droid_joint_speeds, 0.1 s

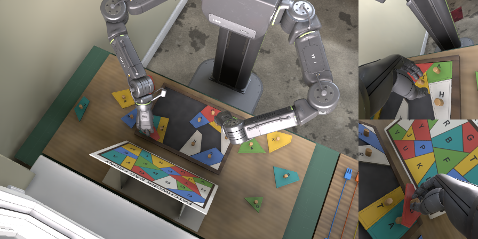R joints 86 42 -105 94 64 -40 36, 585 -130 83, 0 0 -100, 87 50 0, 7, tips 13 30 105, 20 49 106, 5 50 106, -8 31 53, -17 33 46. L joints 87 41 -107 93 126 -71 -99, 434 130 76, 2 -1 -100, 75 67 0, 26, tips 12 -20 105, 20 -58 105, 6 -59 105, -8 -33 54, -18 -33 49. Torso joints 674. Base. Camera 933 196 1280, -33 -18 -92, -45 89 -1

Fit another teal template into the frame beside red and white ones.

[-0.03, -0.41, 0.00, -0.08, -0.09, 0.06, 0.09, 1.00, 0.000, 0.000, 0.000, 0.000, 0.000, 0.000, 0.000, 0.000, 0.000, 0.000, 0.000, 0.000, 0.000, 0.000, 0.000, 0.02, 0.66, -0.03, -0.16, 0.08, 0.12, 0.12, 0.68, 0.000, 0.000, 0.000, 0.000, 0.000, 0.000, 0.000, 0.000, 0.000, 0.000, 0.000, 0.000, 0.000, 0.000, 0.000, 0.006, 0.000, 0.000, 0.00]
